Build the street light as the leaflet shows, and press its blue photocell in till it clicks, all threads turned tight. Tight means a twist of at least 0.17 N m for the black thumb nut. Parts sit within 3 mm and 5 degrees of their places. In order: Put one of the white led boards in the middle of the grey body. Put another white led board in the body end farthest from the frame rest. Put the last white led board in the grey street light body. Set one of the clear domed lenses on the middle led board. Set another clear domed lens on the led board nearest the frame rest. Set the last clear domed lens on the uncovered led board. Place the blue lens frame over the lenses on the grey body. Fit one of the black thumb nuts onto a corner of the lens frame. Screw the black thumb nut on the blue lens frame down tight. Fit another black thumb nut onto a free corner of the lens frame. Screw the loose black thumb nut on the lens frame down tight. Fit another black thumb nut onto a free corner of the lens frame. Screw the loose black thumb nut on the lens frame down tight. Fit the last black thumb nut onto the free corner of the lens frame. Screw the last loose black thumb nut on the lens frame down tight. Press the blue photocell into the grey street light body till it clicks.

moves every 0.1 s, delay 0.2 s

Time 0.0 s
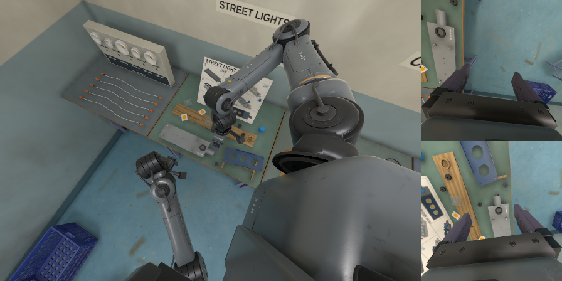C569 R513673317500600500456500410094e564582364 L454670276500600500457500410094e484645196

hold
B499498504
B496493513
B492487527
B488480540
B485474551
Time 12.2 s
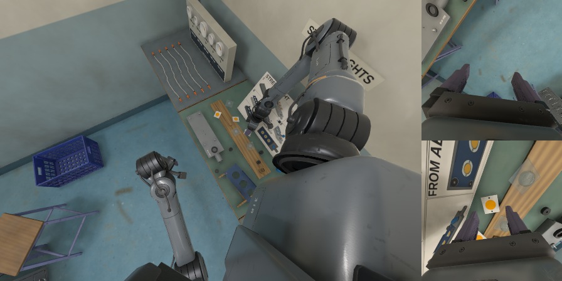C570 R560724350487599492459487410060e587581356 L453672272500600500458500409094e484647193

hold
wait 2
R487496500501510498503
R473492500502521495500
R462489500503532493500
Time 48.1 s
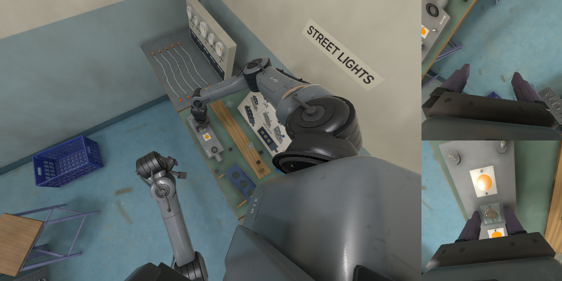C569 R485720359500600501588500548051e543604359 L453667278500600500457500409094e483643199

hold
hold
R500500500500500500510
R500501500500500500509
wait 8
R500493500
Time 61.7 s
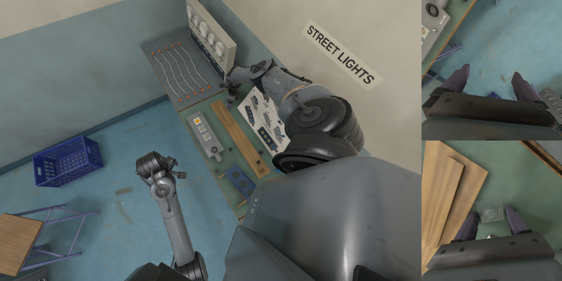C569 R534728411500600500535500594063e550606359 L453667278500600500457500409094e483643199

R500502500500500500485
hold
hold
hold
hold
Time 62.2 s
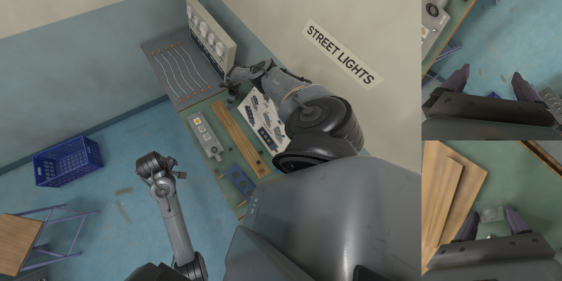C569 R535728412500600500535500594056e550606358 L453667279500600500457500409094e483643199

R499502498500500500494
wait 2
R499489498500501500500
R497475496500503500500
R489465493500508500500
R476464485500511501500e521466513
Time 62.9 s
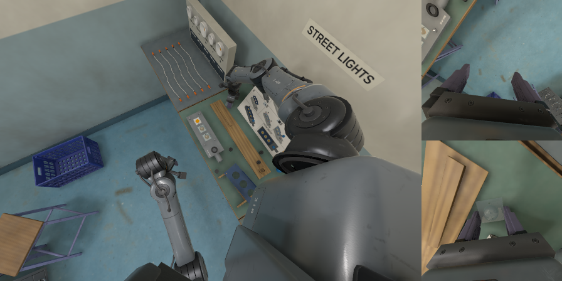C569 R534728411500600500535500594052e552604360 L453667279500600500457500409094e483643199

R464476475500513500500
R458490469499515500500
R454497467499515500500
R455498468500515500500
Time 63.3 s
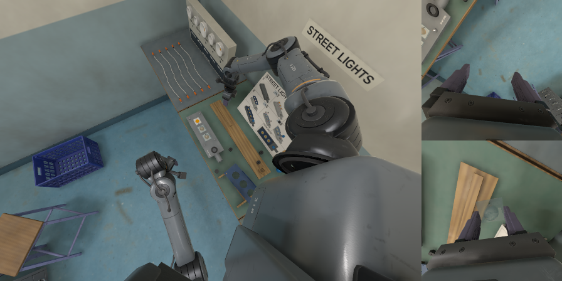C569 R525713405500600501549499587052e561591365 L453667279500600500458500409094e483643199

R455497469500516500500
R455498468499516500500
R455498468500516500500
R456498468500515500500
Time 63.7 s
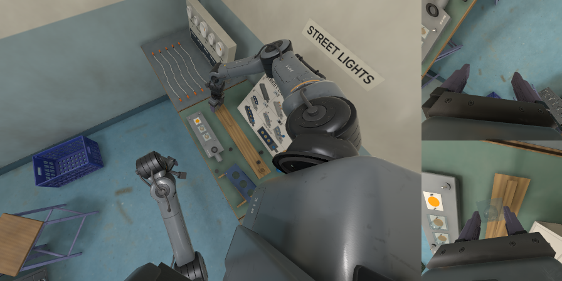C569 R505712391500600501568500573052e555593364 L453667278500600500457500409094e483643199

R457500469500513500500
R460504473500512500500
R474513482500509500500
R489519492500505500500
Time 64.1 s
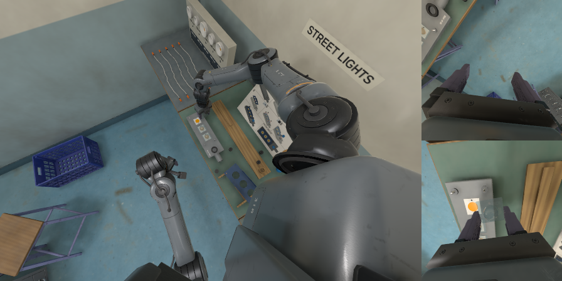C569 R486711377500600500583500556052e544599362 L453667278500600500457500409094e483643199

R499514498500502500500
R500505500
hold
hold
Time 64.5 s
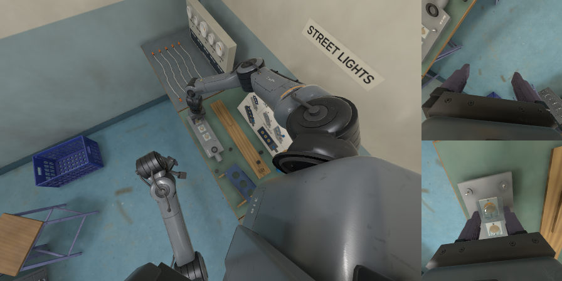C569 R478717372500600500588500548052e537604358 L453667278500600500457500409094e483643199

hold
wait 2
R499502500
R498505499500499500500
R498506499
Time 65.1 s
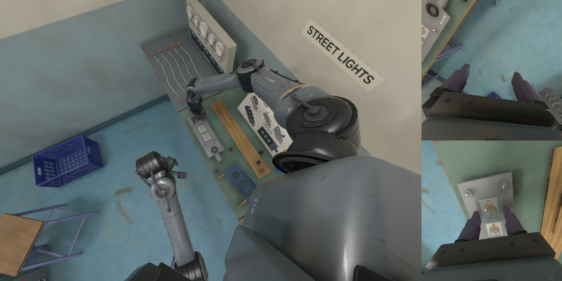C569 R478717372500600500588500548052e537604358 L453667278500600500457500409094e483643199

R499505499
R500504500
R501504500
hold
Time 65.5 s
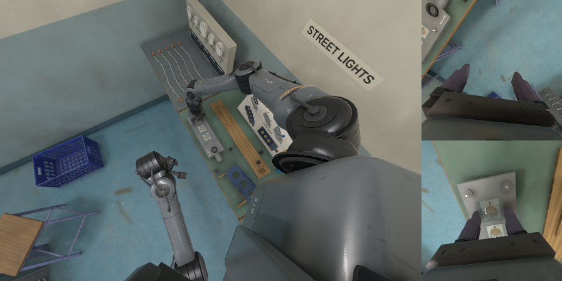C569 R478719372500600500587500549052e535605357 L453667278500600500457500409094e483643199

R500501500
hold
hold
hold
R500500500500500500510
R500500500500500500509
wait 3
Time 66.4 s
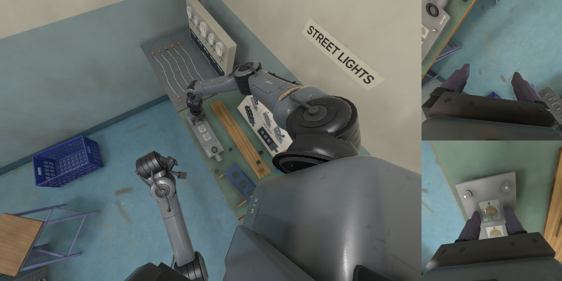C569 R478721372500600500587500549052e535606356 L453667278500600500457500409094e483643199

hold
R500493500
R500480499
R507474492
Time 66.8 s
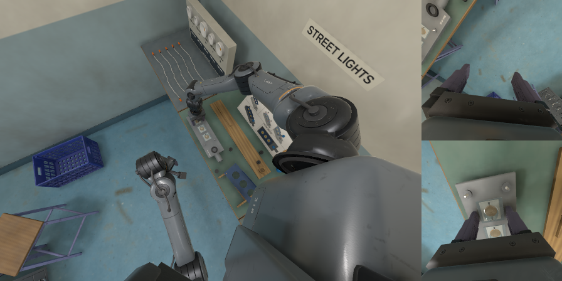C569 R478721372500600500587500549061e535606356 L453667278500600500458500409094e483643199

R519476478500499500500
R530485466499498499500
R535494460499498499500
R535499458500498500500
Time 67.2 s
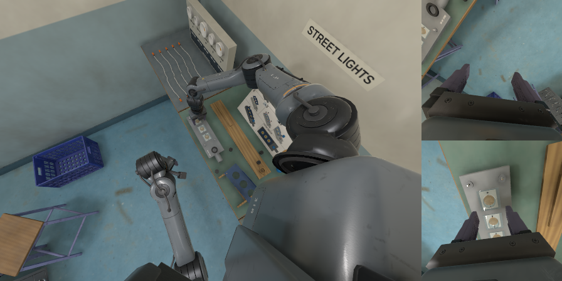C569 R482711367500600501587500549061e543601361 L453667279500600500457500409094e483643199

R536500457500498500500e525492503
R536500457499497500500e522492502
R535500458e520494501
R536500458500498500500
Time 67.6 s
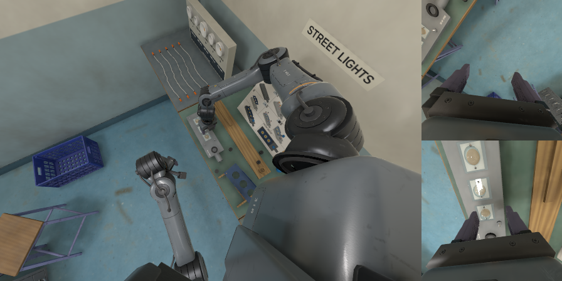C569 R497709349500600501585499552061e556597363 L453667278500600500457500409094e483643199

R536500458500497500500
R535500457499497500500
R535500458499498500500
R535500458500498500500
